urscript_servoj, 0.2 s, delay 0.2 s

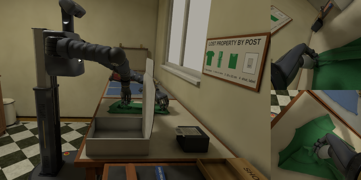R joints 86 11 -116 96 82 -47 -1, 415 36 38, -1 -34 -94, 3 94 -34, 0, tips 15 49 121, 22 57 126, 5 55 126, -12 49 122, -28 51 109. L joints 61 13 -76 47 108 -28 -70, 697 -11 34, 33 -20 -92, -31 90 -30, 0, tips 14 -46 122, 23 -55 126, 3 -55 126, -13 -47 122, -28 -49 109. Torso joints 689. Base. Camera 495 -1186 442, 0 97 -23, 100 1 5
servoj([1.4970, 0.1988, -2.0250, 1.6772, 1.4353, -0.8144, -0.0128]) # right
rq_move(255) # right
set_thumb([0.015, 0.049, 0.121]) # right
set_index([0.022, 0.057, 0.126]) # right
set_middle([0.005, 0.055, 0.126]) # right
set_ring([-0.012, 0.049, 0.122]) # right
set_little([-0.028, 0.051, 0.109]) # right
servoj([1.0575, 0.2210, -1.3308, 0.8163, 1.8832, -0.4932, -1.2190]) # left
rq_move(255) # left
set_thumb([0.014, -0.046, 0.122]) # left
set_index([0.023, -0.055, 0.126]) # left
set_middle([0.003, -0.055, 0.126]) # left
set_ring([-0.013, -0.047, 0.122]) # left
set_little([-0.028, -0.049, 0.109]) # left
set_torso([0.689])
set_base([0.000, 0.000, 0.0000])

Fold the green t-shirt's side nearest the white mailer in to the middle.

servoj([1.4935, 0.1908, -2.0250, 1.6674, 1.4415, -0.8216, -0.0157]) # right
set_thumb([0.020, 0.076, 0.104]) # right
set_index([0.019, 0.033, 0.115]) # right
set_middle([0.005, 0.044, 0.120]) # right
servoj([1.0550, 0.2221, -1.3237, 0.8125, 1.8887, -0.4992, -1.2258]) # left
rq_move(254) # left
set_thumb([0.017, -0.058, 0.117]) # left
set_index([0.020, -0.041, 0.121]) # left
set_middle([0.004, -0.049, 0.122]) # left
